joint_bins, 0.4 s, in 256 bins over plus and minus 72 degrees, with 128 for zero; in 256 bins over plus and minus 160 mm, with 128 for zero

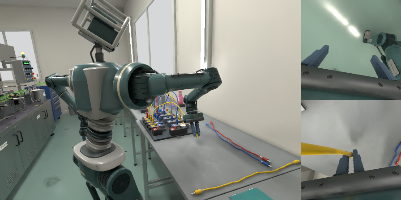R joints 92 31 -122 86 94 -85 -1, 444 -253 910, -25 -36 -90, 82 -57 0, 12. L joints 73 104 -146 127 -149 36 -128, 88 404 791, 0 -2 -100, 0 -100 2, 110. Torso joints 472. Base. Camera -364 -677 1332, 70 68 -22, 68 -73 -6

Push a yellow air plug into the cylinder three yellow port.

132 138 144 135 129 152 120 1 129 127 127 128 127 128 129 255 129 128 128 128
